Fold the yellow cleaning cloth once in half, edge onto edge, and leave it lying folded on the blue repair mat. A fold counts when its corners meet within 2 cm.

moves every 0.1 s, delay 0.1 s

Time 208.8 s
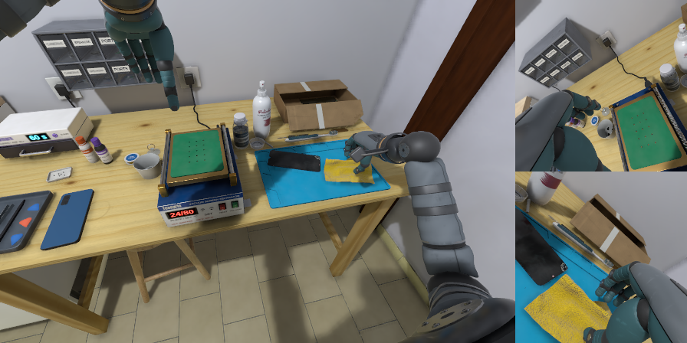C545 R568605367501597524486476596044t515517625i521577626m504576626r487577622l472579610e580598276 L461540342500600500540500408096t515512623i521394624m504394625r487393622l472396602e435517268

R498500504493504499500
R498502509487508498500t500501500i500498500m500499500r500499500l500499500
R500503509485510499500
R501505506486511499500t500502500i500498500m500498500r500498500
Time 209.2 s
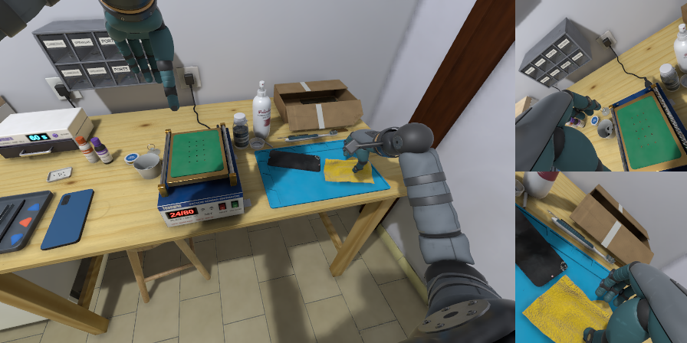C545 R568605368503598518490483598045t515517625i521577626m504576626r487577622l472579610e580595281 L461540342500600500540500408096t515512623i521394624m504394625r487393622l472396602e435518268

R501507504490511499500l500499500
R500509502494509500500t500503500i500497500m500497500r500497500l500499500
R500509500497505501500t500504499m500498499r500497500l500497500
R500507499t500509498i500495499m500497499
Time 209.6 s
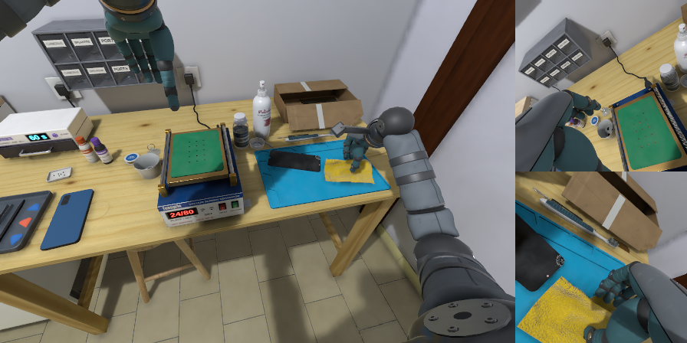C545 R568609370505600498507502600040t515519625i521574626m504574626r487575622l472577610e577590289 L461540342500600500540500408096t515512623i521394624m504394625r487393622l472396602e435517268

Rt500502500i500499500m500499500
R499501498
Rt500497501
Rt500501500i500499500r500497500l501497500
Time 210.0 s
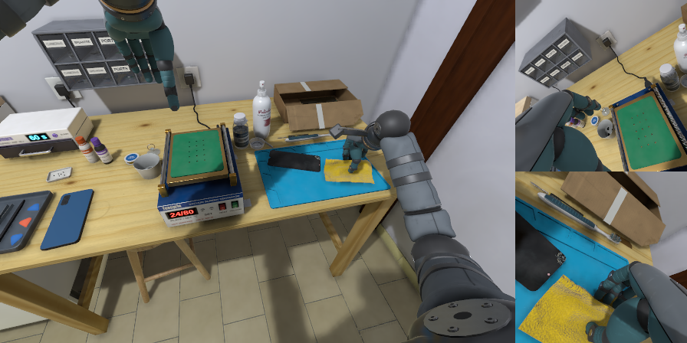C545 R568611370505600497508503600033t515523624i521571625m504572625r487573622l472575610e577591289 L461540342500600500540500408096t515512623i521394624m504394625r487393622l472396602e435517268

Rt500506499i500496499m500498499
Rt500504500i500495500m500495500r500496500l500496500
Rt500503500i500498500m500499500r500497500l500497500
Rt500499500m500499500
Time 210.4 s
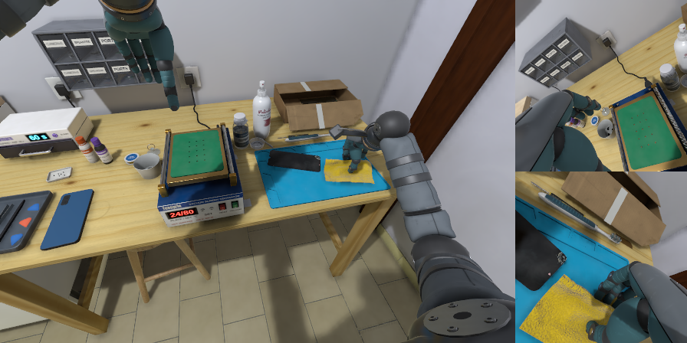C545 R568611370505600497508503600029t515526624i521569625m504571625r487570622l473572610e577591288 L461540342500600500540500408096t515512623i521394624m504394625r487393622l472396602e435517268

Rt500501500i500499500m500499500r500496500l500496500
Rt500505499i500497500m500498500r500495500l500495500
Rt500503500m500496500r500498500l500498500
Ri500499500m500499500r500497500l500497500
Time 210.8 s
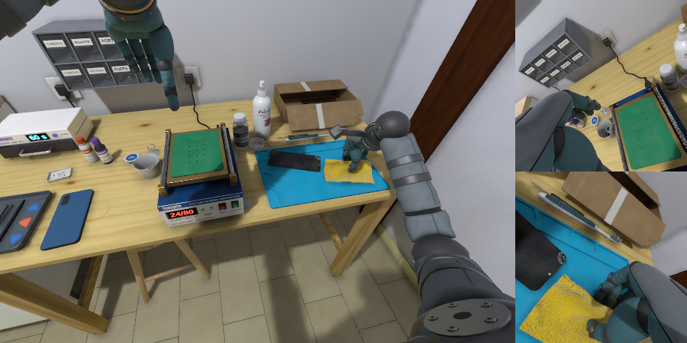C545 R568611370505600497508503600023t515529624i521566625m504568625r487564622l472566610e577591288 L461540342500600500540500408096t515512623i521394624m504394625r487393622l472396602e435517268

Rt500505499i500497499m500498499l500497500
Rt500499500i500499500m499500500r500499500l500499500
Rt500503500i500498500m500499500r500498500l500498500
R500498499t500505499i500497500m500498500
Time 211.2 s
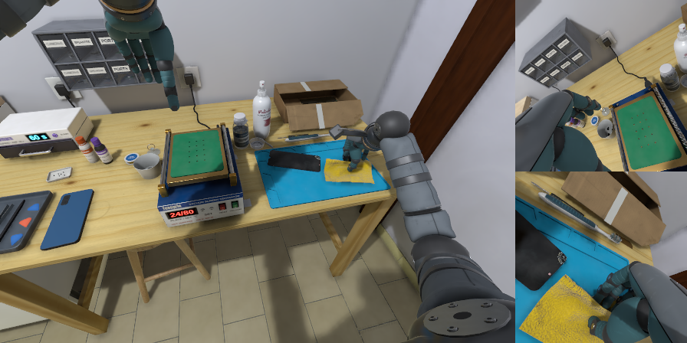C545 R568611370505600497508503600019t515531623i521564625m504566625r487562622l472564610e577591288 L461540342500600500540500408096t515512623i521394624m504394625r487393622l472396602e435517268

Rt501509498i499495499m500497500r500498500l500498500
Rt501508498i499495499m500496500r500498500l500498500
R499498498i500496499r500497500l500497500
Rt500503499i500497499m500497499
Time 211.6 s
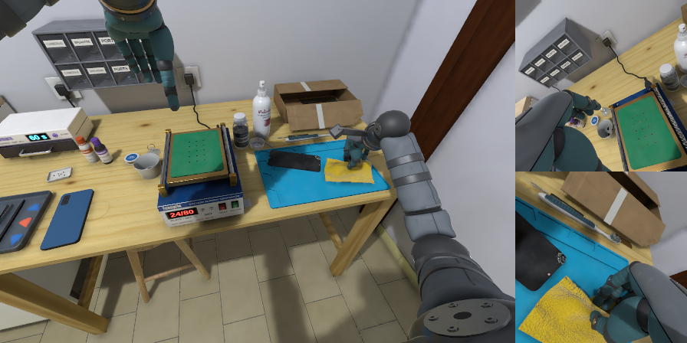C545 R568611370505600497508503600006t516540622i520559624m504562625r487560622l472562610e577591289 L461540342500600500540500408096t515512623i521394624m504394625r487393622l472396602e435517268

R500497499t500503499r500497500l501498500
Ri500498500
Rm500499500l500499500
R499498499t500501500
Rt500502500m500499500r500499500l500499500
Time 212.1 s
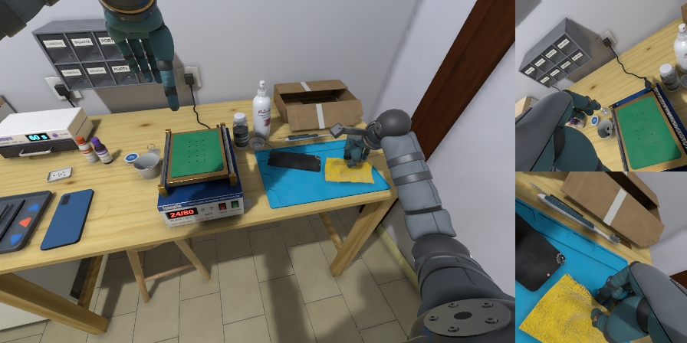C545 R568611370505600497508503600001t516542621i521556624m504560624r487557622l473559610e577591289 L461540342500600500540500408096t515512623i521394624m504394625r487393622l472396602e435517268

R500497498i500498500m500499500l500498500
R500493497502499499500m500498500r500499500
R500488497503498499500t500503499i500497499r500499500
R500484496503497500500i500497499m500498500r500498500l500499500
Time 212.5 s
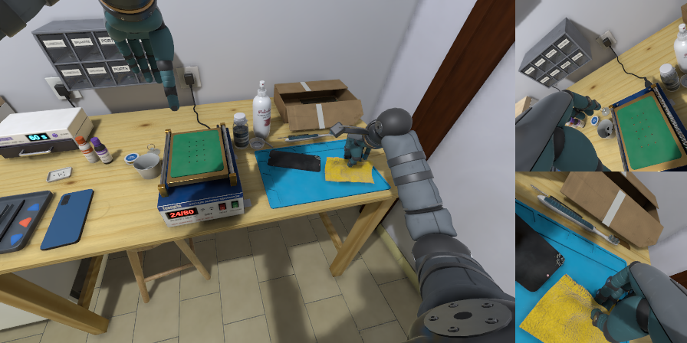C545 R568609370505600498507502600000t516542622i521556625m504559624r487556622l472557610e577591289 L461540342500600500540500408096t515512623i521394624m504394625r487393622l472396602e435517268

R499481493503496501500i500497499
R500480488502494502500
R501480484502492502500t500504499l500499500
R502484480502490502500
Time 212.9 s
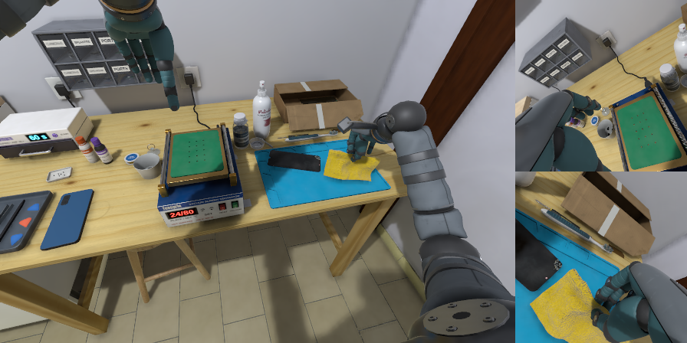C545 R568602367504600502501498600000t516542622i521556624m504557624r487554622l472556610e580590288 L461540342500600500540500408096t515512623i521394624m504394625r487393622l472396602e435517268

R502489479502490503500i500496499
R502494480501492502500m500499500
R502497482500493501500r500499500
R501500487499495501500t500504499l500499500
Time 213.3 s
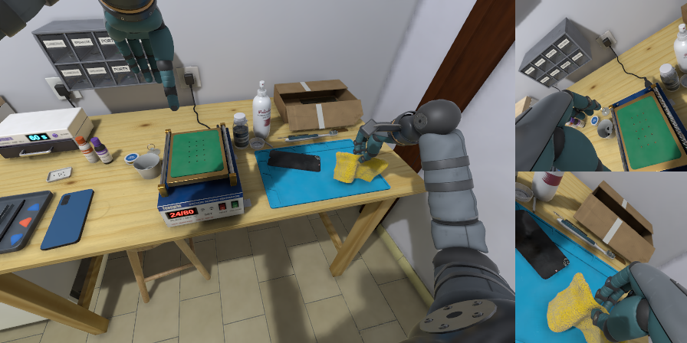C545 R569597359500600506487494599000t516543622i521556625m504557624r487554622l472556610e583591282 L461540342500600500540500408096t515512623i521394624m504394625r487393622l472396602e435517268

R501501491499497501500m500499500
R500501495500499500500
Rt500505499i499495499
Rr500499500
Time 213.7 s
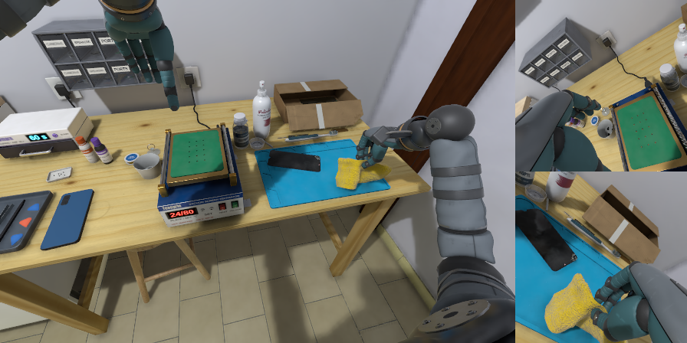C545 R570597356499600505482495598000t516543622i521556625m504556624r487553622l472555610e584592280 L461540342500600500540500408096t515512623i521394624m504394625r487393622l472396602e435517268

Rm500498499l501499500
Rt500506498i500494498r500498500l501498500
hold
hold
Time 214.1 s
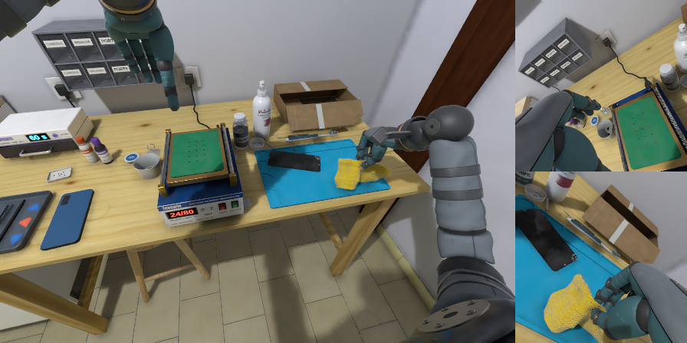C545 R570597356499600505482495598000t516543623i521556625m504555624r487552622l473554610e584592280 L461540342500600500540500408096t515512623i521394624m504394625r487393622l472396602e435518268

hold
hold
hold
hold
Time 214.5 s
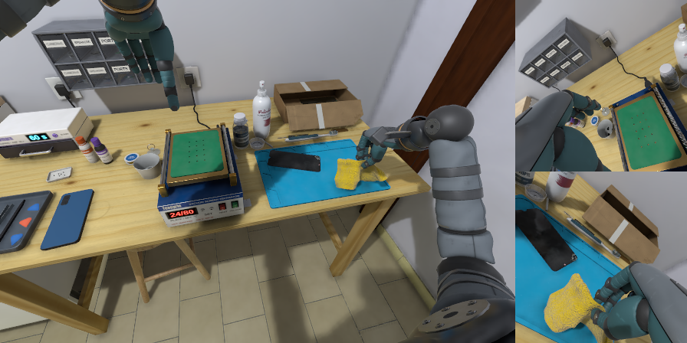C545 R570597356499600505482495598000t516543623i521556625m504555624r487551622l473553610e584592280 L461540342500600500540500408096t515512623i521394624m504394625r487393622l472396602e435517268

hold
hold
hold
hold
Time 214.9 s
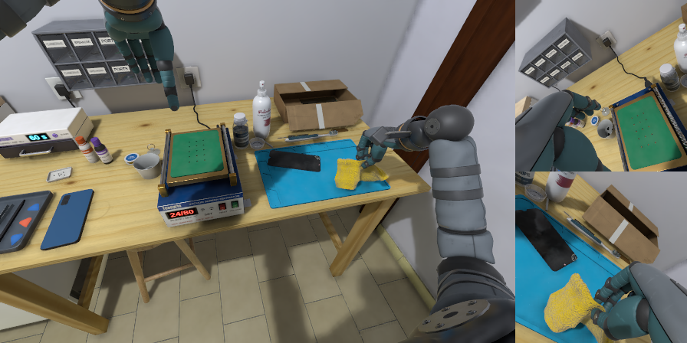C545 R570597356499600505482495598000t516543623i521556625m504555624r487551622l473553610e584592280 L461540342500600500540500408096t515512623i521394624m504394625r487393622l472396602e435517268

hold
hold
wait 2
R499495500
R499490501
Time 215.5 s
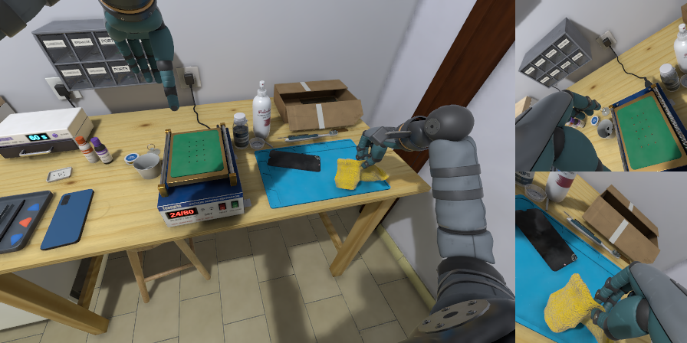C545 R570597356499600505482495598000t516543623i521556625m504555624r487551622l473553610e584592280 L461540342500600500540500408096t515512623i521394624m504394625r487393622l472396602e435517268

R499485502
R498483503
R498483502
R499485501
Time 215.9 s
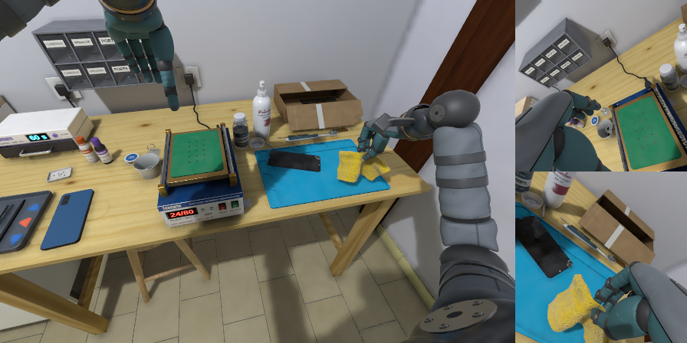C545 R569591357499600505482495598000t516543623i521556625m504555624r487551622l473553610e585588283 L461540342500600500540500408096t515512623i521394624m504394625r487393622l472396602e435517268

R500489500
R499493499
hold
hold
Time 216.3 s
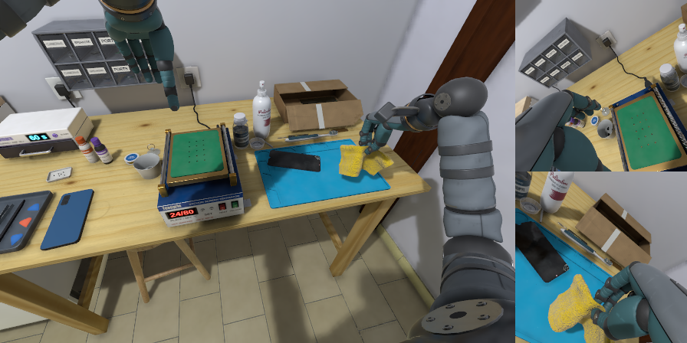C545 R569587358499600505482495598000t516543623i521556625m504555624r487551622l473553610e585585286 L461540342500600500540500408096t515512623i521394624m504394625r487393622l472396602e435517268

hold
hold
hold
hold
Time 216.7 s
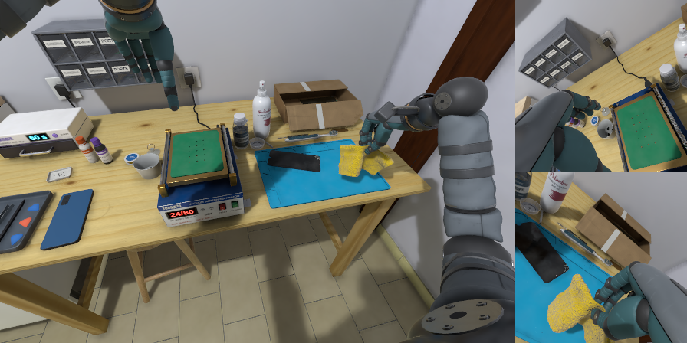C545 R569587358499600505482495598000t516543623i521556625m504555624r487551622l473553610e585585286 L461540342500600500540500408096t515512623i521394624m504394625r487393622l472396602e435517268

hold
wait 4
R500501497500494500500
R501504495500488500500
R502508492500485500500
